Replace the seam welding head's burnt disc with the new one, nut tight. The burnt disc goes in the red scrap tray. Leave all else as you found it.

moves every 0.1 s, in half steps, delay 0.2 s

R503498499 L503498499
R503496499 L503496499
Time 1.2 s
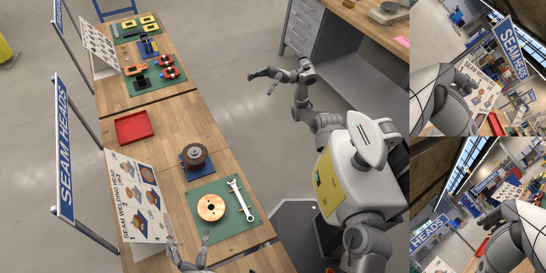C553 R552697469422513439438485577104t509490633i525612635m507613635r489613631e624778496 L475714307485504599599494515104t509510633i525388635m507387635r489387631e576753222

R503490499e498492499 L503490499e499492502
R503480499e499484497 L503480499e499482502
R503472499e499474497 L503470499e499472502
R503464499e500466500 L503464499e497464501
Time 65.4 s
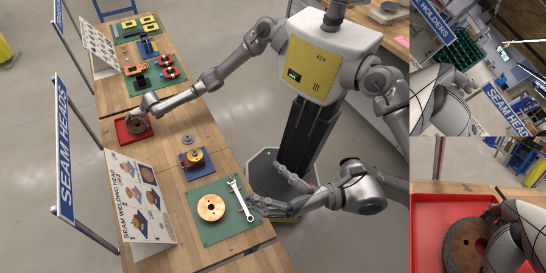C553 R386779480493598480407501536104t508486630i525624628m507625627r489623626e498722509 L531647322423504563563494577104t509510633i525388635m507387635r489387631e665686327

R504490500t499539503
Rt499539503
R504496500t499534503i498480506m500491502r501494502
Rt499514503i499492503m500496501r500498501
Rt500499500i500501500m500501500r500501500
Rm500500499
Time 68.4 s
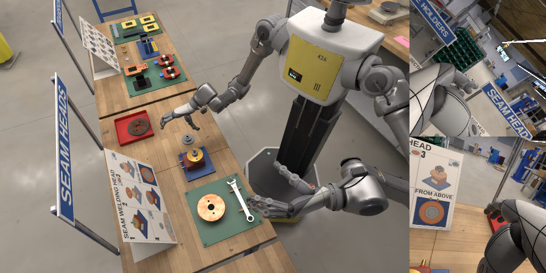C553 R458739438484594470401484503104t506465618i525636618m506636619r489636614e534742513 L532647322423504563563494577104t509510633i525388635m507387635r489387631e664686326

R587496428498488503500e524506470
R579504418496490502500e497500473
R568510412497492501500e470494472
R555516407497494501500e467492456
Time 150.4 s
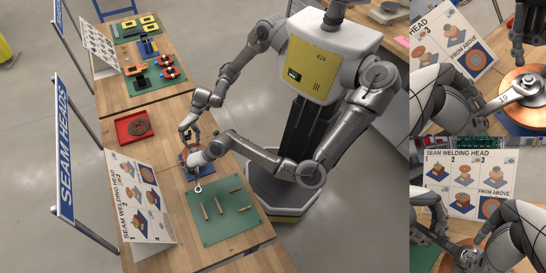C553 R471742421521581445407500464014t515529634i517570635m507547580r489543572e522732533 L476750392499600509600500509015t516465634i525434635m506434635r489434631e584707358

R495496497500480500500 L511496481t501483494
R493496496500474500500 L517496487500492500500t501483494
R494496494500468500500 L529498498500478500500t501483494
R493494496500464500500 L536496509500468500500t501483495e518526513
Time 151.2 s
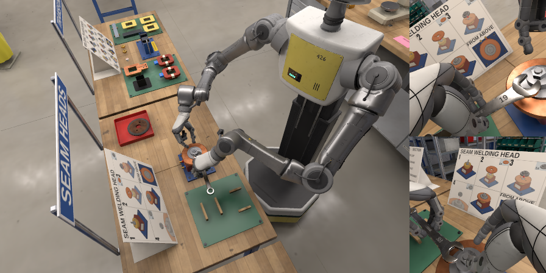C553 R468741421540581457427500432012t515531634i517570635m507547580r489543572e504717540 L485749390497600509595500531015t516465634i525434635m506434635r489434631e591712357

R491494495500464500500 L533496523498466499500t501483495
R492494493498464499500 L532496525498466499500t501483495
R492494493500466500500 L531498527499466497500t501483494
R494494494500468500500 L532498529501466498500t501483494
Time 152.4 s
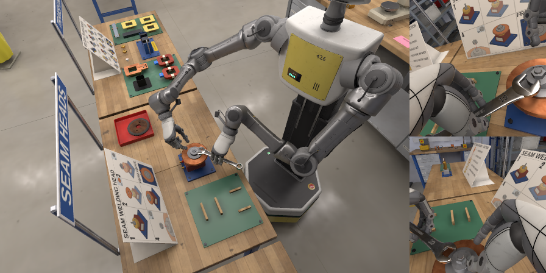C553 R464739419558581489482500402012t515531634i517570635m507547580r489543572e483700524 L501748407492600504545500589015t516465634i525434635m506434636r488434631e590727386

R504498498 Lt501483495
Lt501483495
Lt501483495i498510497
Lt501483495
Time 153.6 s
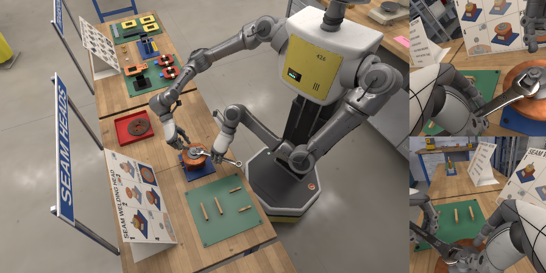C553 R466741418558581491484500401006t516534634i517567635m507547580r489544572e484701524 L499749407490599505545500589015t516465634i524434635m506434636r489434631e589727387

R512504500500502500500 L492498502t501484495e488492498
R513504498 L492496502t501484495r500503499e486488492
R514506499 L493496501t501484495e486488492
R514506499 L495496501t501484495e490490494
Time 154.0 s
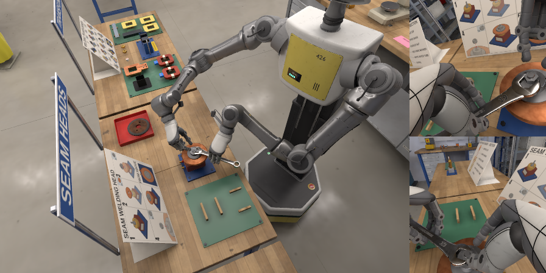C553 R468742418558581490484500401007t516534635i517567636m507547580r489543572e484702525 L497750408490599505545500589015t516465634i524434635m506434636r489434632e588726387

R512504500 L496498502t501484495e490490494
R512504500 L497498501t501484495e490490494
R512504500 L496496500t501484495e491490492
R510506499 Lt501484495e491492495
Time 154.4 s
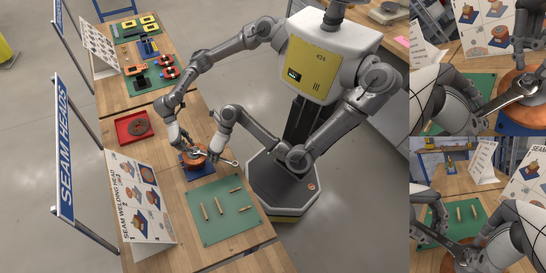C553 R470744418558581490484500401007t516534635i517567636m507547580r489543572e485703525 L495750408490599505545500589015t516465634i524434635m506434636r489434631e585724385

R507508499 Lt501484495
R504510500 Lt501484495
R502508501 Lt501484495
R502506501 Lt501484495
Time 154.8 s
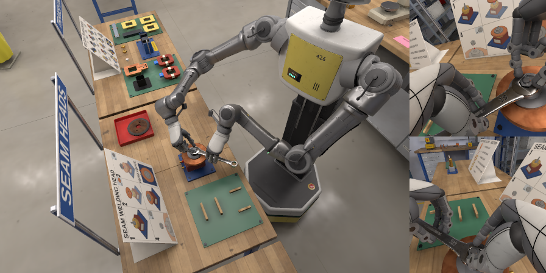C553 R471746418558581490484500401007t516534635i517567636m507547580r489543572e486704525 L495750408490599505545500589015t516465634i524434635m506434636r489434631e585723384

Rt500500499 Lt501484495
R503504502502502501500 L503498499t501484495
Lt501484495
Ri498501500 Lt501484495
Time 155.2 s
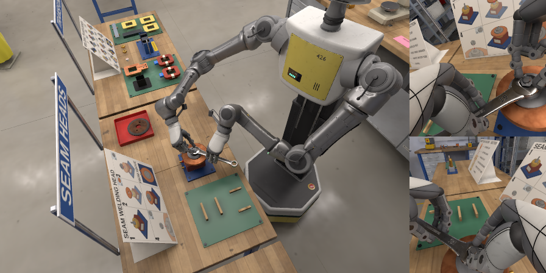C553 R471746418558581490483499401008t516533635i517567636m507547580r489543572e486704525 L495750408490599505545500589015t516465634i524434635m506434636r489434631e585723384

Lt500486496i499509497r500502499
R502506501t500501500i498502499 L502498501499498497500t500493498i500504498m500502499r500501500
R502510501 L502498501499494495500t500501500i500499500m500499500r500499500e482486499
R502512501 L499498497498494496500
Rt500503499i499501500 L498498492t500501500m500499500r500499500e486482485
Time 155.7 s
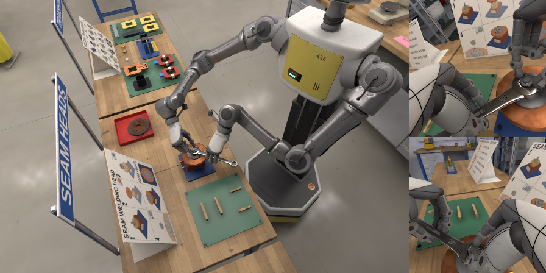C553 R471746418558581489483499401008t516532634i517566635m507547580r489543572e486705525 L495750408491600504544500590016t516466634i524434635m506434636r489434632e583722385

R502510504502508501500t501509498i501495500m500500498r500501498 L492498482500508500500i500499500m500499500r500499500e494482471
R504510505502520501500t502515496i502489497m500500496r500500497 L486496469500520500500e501482457
R505510507502528501500t502522493i502483494r500500497 L484496468500528500500e505484455
R506508506502530501500t502519494i502488496m500500496r500500497 L484498472500530500500e507484456
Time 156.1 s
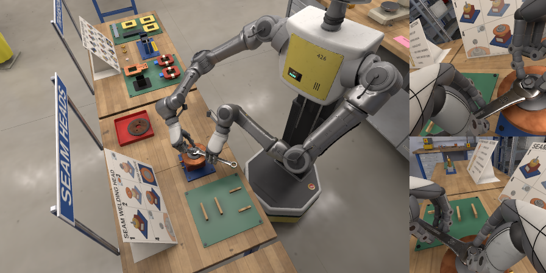C553 R471747418557581487479499402008t516532634i518565634m507547580r489544571e488705527 L493750406493600503546500589023t515471635i524433635m506432636r489433632e582719379

R505508503503530499500t501514496i501492497m500500497r500500497 L483498474502530501500t501493498
R505508503501530498500t501511497i501494498m500500497r500500497 L482498476502530501500t502491498
R507508504500530500500t500508498i499497499m500500497r500501497 L481498477502530501500t502489498
R508508502500530500500t500506498i499500500m500500497r500501497 L480498479500530500500t502488498
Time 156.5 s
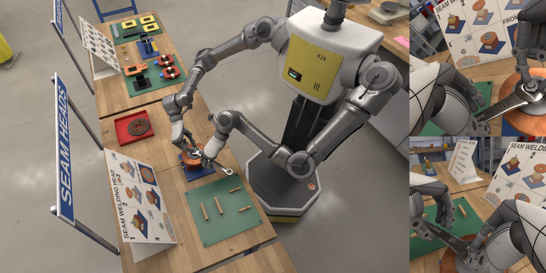C553 R471747418554581477461500408004t516534634i518562634m507547575r489544567e491707533 L490750401494600505562500579026t514474635i524432635m506432636r489432632e583717373

R508508502500530500500t500505499i499501501m500500497r500501497 L479496481500530500500t502489498
R508508502500530500500t500504499i499502501m500501498r500501498 L476496482501530503500t502489497
R506508501502530501500t500504499r500501500 L474496481501530503500t502487497
R506508501503530499500t500502500i499503501m500500501r500500501 L473498482501528503500t503485497e495472472
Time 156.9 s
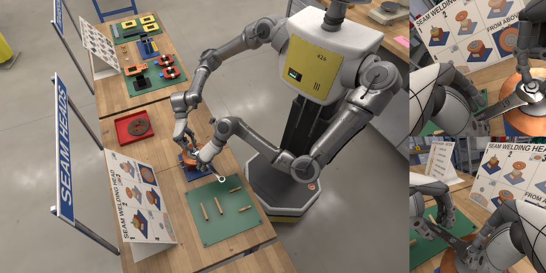C553 R471747419548581466442499418005t516534634i518562634m507547572r489544563e497712538 L486750398496600506577499563024t515472635i524432635m506432636r489432632e584713366

R506508501501530498500i499504501m500500503r500500503 L472498484502530501500t503483496
R506508501500530500500t500501500i499505501m500499504r500499503 L471496486502530501500t503482496
R506508501500530500500r500499503 L468496487501530503500t504480495e492484491
R507508499500530500500m500500503r500499503 L467496488501530503500t504478495e489486496
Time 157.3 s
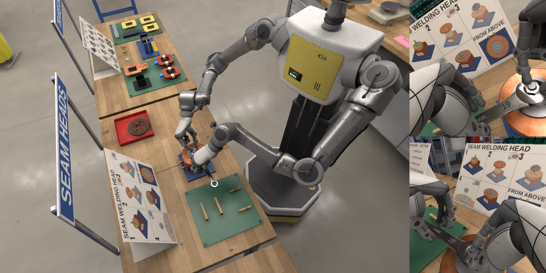C553 R472747419539581456426500433005t516534634i518562634m507547572r489545564e506719538 L481750395497600507589499545027t514475635i524432635m506432636r489432632e583708360

R505508499501530498500 L467498493501530503500t504478494
R505508499503530499500m500500502 L467496493501530503500t505476494
R504508500502530501500t500503499i499502501 L466496495501530503500t505474493
R504508500500530500500i499501501m500500499r500500499 L464496498501528503500t505473493
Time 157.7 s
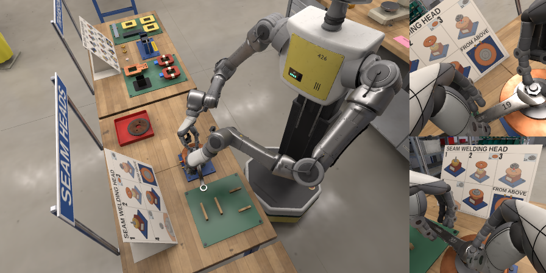C553 R472747419529581448413499450005t516534634i518563634m507547576r489544568e516728536 L476750394499600508597499525027t514475635i524432635m506432636r489432632e581704359

R504508500501522498500 L470496499499520502500t505473492
R503508499501510498500t500503499m500500498r500501498 L482496499499510502500t505472492
Ri499502500 Lt506470491
Rt500501500i499503501 Lt506469491
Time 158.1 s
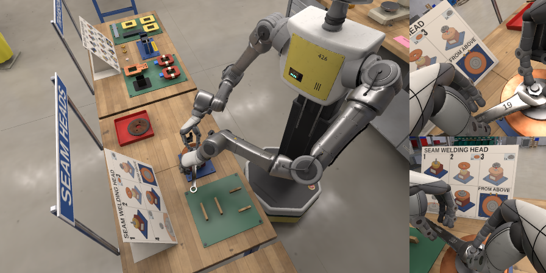C553 R472747419518581444405499468005t516534634i517563634m507547575r489544567e526735530 L471750393501600508600499507026t514474635i524432635m506432636r489432632e578699358

Ri499504501m500500501r500500501 Lt506468490
Rt500504499i500501500 Lt506467490
Rt500504499m500500499r500499500 Lt506466489
Rt500503499i499502500r500500499
Rt500505499i499500500 Lt507466489
Rt500508498i500496499m500501497r500501497
Rt501511497i501494499m500500497
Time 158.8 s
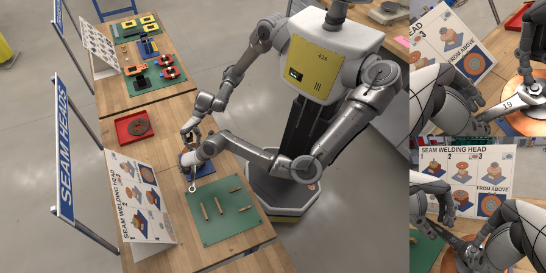C553 R473747419518581444405499469005t516534634i518563634m507547574r489544566e526735530 L471750393501600508600499505025t515473635i524432635m506432636r489432632e578699357

Rt501510497m500500497r500501497 Lm500499500r500499500
Rt501509497i501496499m500500497r500501497 L493498501t506470489i500496500m500495500r500495500
R500508500500502500500t501507498i500498499 L499498502501502503500t506471490i500494500m500494500r500493500
Rt500505499i499500500m500501498 L503500502502504501500
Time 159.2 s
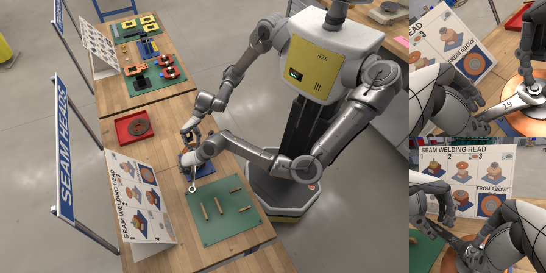C553 R472747419518581444405499469005t516534634i518562634m507547571r489545563e526735530 L471750393501600508600499505025t515473635i524432635m506431636r489432632e578699357

Rt500505499m500501500 L506498501t505474490
R500506500501502498500t500507499i499499500 L508498502499504502500t505477491
Rt501507498 L510498503499504502500t504481492
R501508498502502501500t501506498i500501500r500500501 Lt503484494
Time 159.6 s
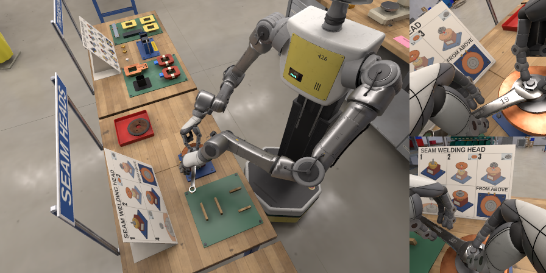C553 R472747419517581443405499470006t516533634i518562634m507548569r489546561e527736530 L473750393501600509600499504023t516465632i524426635m506426636r489425632e579700356

Rt500504499i499502501 L501496503t502488496
Rm500499502r500499502 Lt502492497
Rt501507498i500499500 Lt501494498
Rt501508498m499500500r500499500 Lt501497499
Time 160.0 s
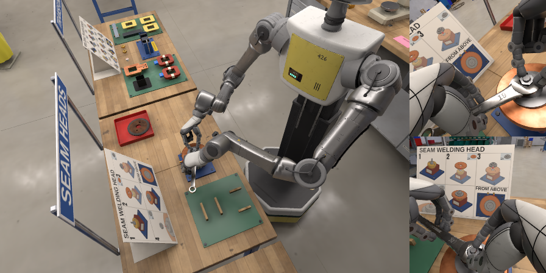C553 R472747419517581444404499470006t516533634i518562633m507549569r489546562e527736529 L474750394500600508600499502018t517460631i524426635m506426636r489425632e581700355

Rt501507498i500501500r500501499 Lt500499500
Lt500500501
Rt501508498i499500500 Lt500502501
Rt501509498i500498500 Lt500502501m500502499r500501500
Rt501510498i500497500m500500499r500500499 Lt499505501i500504500m500505499r500505500
Rt501510498 Lt499506502m500506500r500506500
Rt501509498i500499500m500500498 Li500505500r500506500
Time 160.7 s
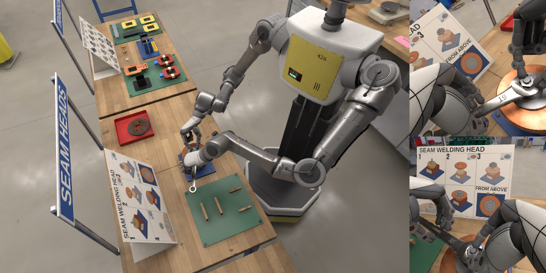C553 R472747419517581444404499470006t516533634i518561633m506548570r489546562e527736529 L474750394500600508600500502023t516465633i524426635m506427635r489426632e581700355

R503508499t501507498i500501500m500500499 Li500505500m500504500r500506500
Rt500505499i499503500m500500501r500500501 Lt500501500i500505500m500506500r500503500
Rt500503499i499504501m500499503r500499502 L503498499i500505500r500500499
Rm500499504r500499503 Li500505500m500501500
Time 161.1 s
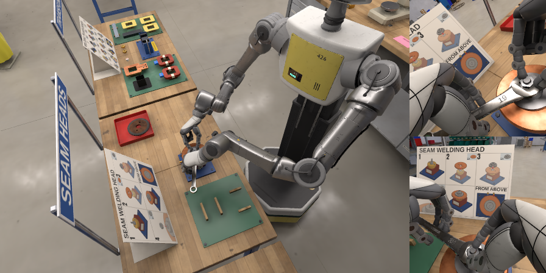C553 R472747419517581444404499470006t516533634i518561634m507548568r489546561e527736529 L474750394500600508600500502022t515471635i524432635m506432636r489433632e581700355

Rt500505499i499502501r500499503 Lt500497500i500501500m500501499r500501500
Rt501507499i500499500r500500501 Lt501492499i500503499m500502499r500501500
Rm500501499r500500499 Lt501486496i499506497m500504498
Rt501507498m500501498r500501498 Lt501483495i499509497m500506498r500503499
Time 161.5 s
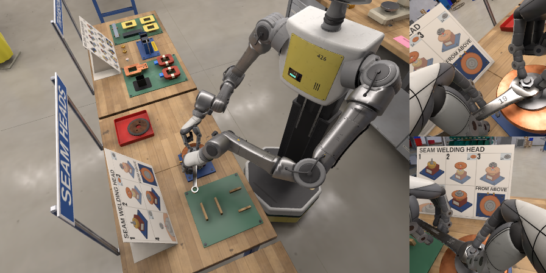C553 R472747419517581444404499470005t516533634i518562634m507547572r489545564e527736529 L474750394500600508600500502019t515470634i525435636m507435636r489433631e581700355

Rt500505499i499501501 Lt501484495r500502499
Rt500504499i499503501 Lt501485496i499510497m499507498
Rt500503500i499504501m500499502r500499501 Lt501485496r500501500
Rt500502500i499505501m500499503r500499503 Lt501484495
Rm500499504 Lt501484495m500506497
Ri499505501m500500504r500499503 Lt501484495
Rt500501500r500499503 Lt501484496r500502500
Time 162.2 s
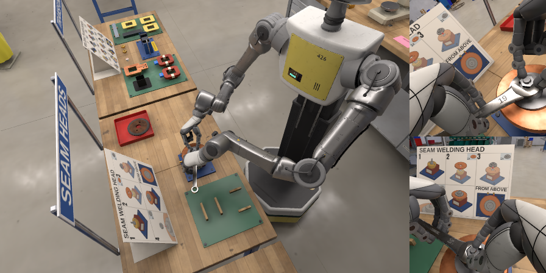C553 R472747419517581444404499470005t516533634i518562634m507547572r489545564e527736529 L474750394500600508600500502015t516467634i525436635m506436636r489435631e581700355

Ri499506502m500500503r500499503 Lt501484495
Lt501484495
R503502499t500498500i499507502m500500502 Lt501484495r500502499
R503496499t498490500i498516502m500500502r500500502 Lt501484495
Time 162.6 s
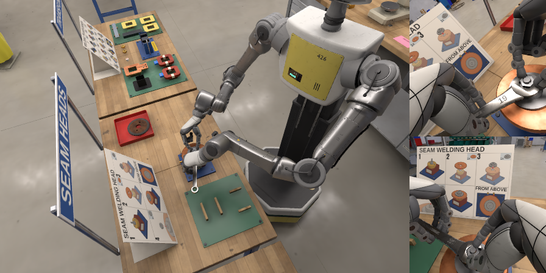C553 R472747419517581444404499470006t516533634i518563634m507547576r489544568e527736529 L474750394500600508600500502015t516467634i525436635m506436636r489435631e581700355

R501488498t497482500i498523501m500500502r500500503 Lt501484495
R503482499t497482499i499521500m500500502 Lt500484495
R501476510m500500502 L505496496t500484495
R498474524 L507496492t500484495
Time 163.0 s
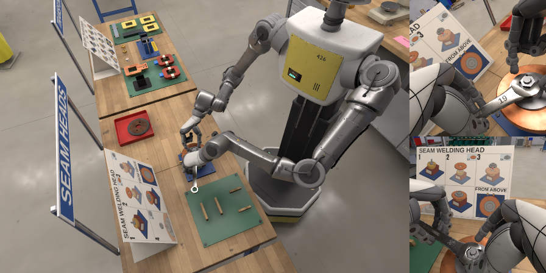C553 R472745419517581444404500471026t514521635i516581636m507547578r489544570e527736529 L474750394500600508600499502015t516467634i525436635m506436635r489435631e581700355

R493472533t500498500 L508496486t500484495
R490472538 L509496480t500484495
R488468549 L509494475t500484495
R484462560502502504500e484470553 L510494474t500484495
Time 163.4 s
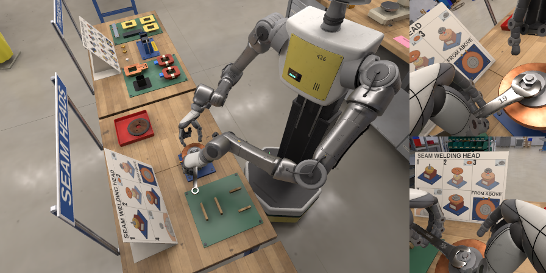C553 R471740424517581444404499471039t512513634i516589635m507547580r489544571e525734532 L474750392500600508600500502015t516467634i525436635m506436635r489435631e582700354

R479460573505504512500 L513494473t500484495i499508497
R479460582507506520500 L517494470t500484495
R479468582508506526500 L529494468500498500500t500484495
R481478574509508528500 L547490462500494500500t500484495
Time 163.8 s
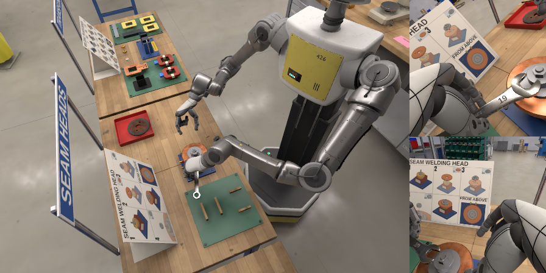C553 R466733438511583445404495473039t512513634i516589635m507547580r489544571e523729543 L476749386500600508600500502015t516467634i525436635m506437635r489435631e584699351

R485484563509508528500 L573490461501488498500t500484495e559506460
R489488556510508527500 L594490464501482498500t500484495e577510458
R488490549509508524500 L607492466501480498500t500484495
R490492542507506520500 L608492467502480497500t500484495
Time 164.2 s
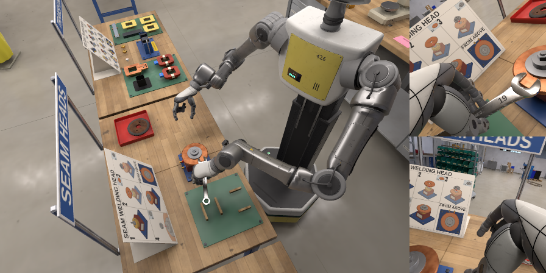C553 R461728455489587452406476477039t512513634i516589635m507547580r489544571e531725556 L490748377500600508599499510014t516467634i525436635m506437635r489435631e598701342

R492494534506504517500 L607498469500482496500t499490497i499506498
R494494531505504515500 L606508471500482496500t497495499i499505499m500503500
R496496523503504511500 L593530475500484496500t497496499m500504499
R497496517502504508500 L572554479499486497500t497495499
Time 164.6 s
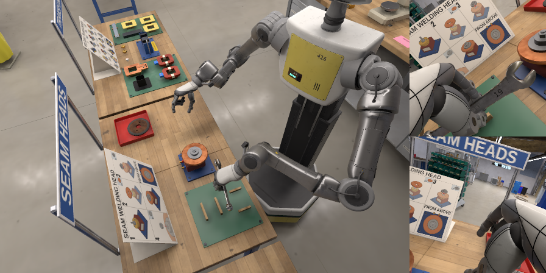C553 R458727462478587456408466479039t512513634i516589635m507547580r489544571e536724560 L509747371500600509597498522000t518457631i524441633m506441633r489437630e613704337

R500498509501502505500 L546566487501492498500t497493497i500505498m500505498e547526511
L525568493501496498500t497492498e526524515
L511562497t497492497i500504499e513522517
L504552500t496493498
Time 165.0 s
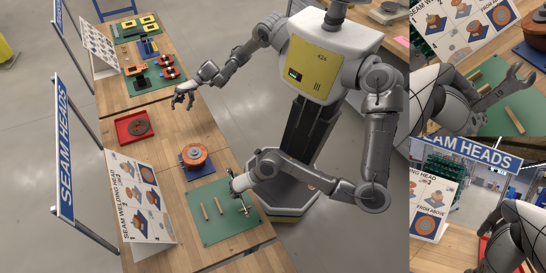C553 R457727465472587458410461480039t512513634i516589635m507547580r489544571e539724561 L522759367500600509595497531000t517458632i524443633m506443633r489437630e629709337

R502498501 L502538501t496493498i499504499m500503499
L503528502t496493498i499505499
L504514500t495493497m500503499
L503504499t495493497i499506498m500504499
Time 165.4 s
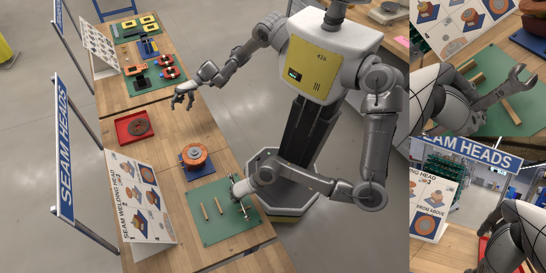C553 R457727465472587458410462480039t512513634i516589635m507547580r489544571e539724561 L523770367501600509595496531000t518456632i524444634m507445633r489437630e631714341

Lt495492497
Lt495492497i499505498
Lt495492497
L503500502500498496500t495491497
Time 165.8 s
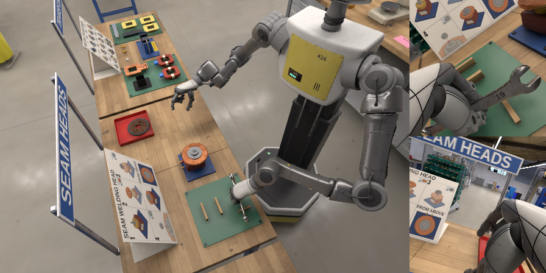C553 R457727465472587458410462480039t512513634i516589635m507547580r489544571e539724561 L523771367501600509595496531000t518456632i524445634m507446633r489437630e631714342

L505504503501496489500t495491497i499504499m499502500
L505506503502494485500t495492497m499502499
L503506502503494483500t494492497i499505498
L505506503503494483500t494492497m500504498
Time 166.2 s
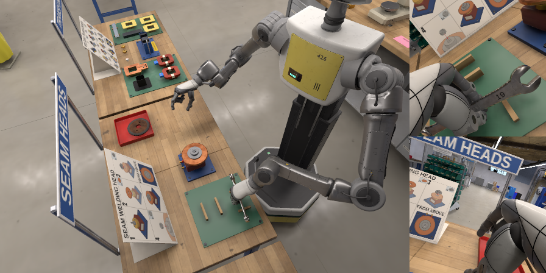C553 R457727465472587458410461480039t512513634i516589635m507547580r489544571e539724561 L524772367507599510594490533000t518455632i524444634m506446634r489437630e628714342

L505506503501494482500t494492497
L506506501501492482500t493492497
L505506503501494487500t493492497
L503508502500496491500t493492497
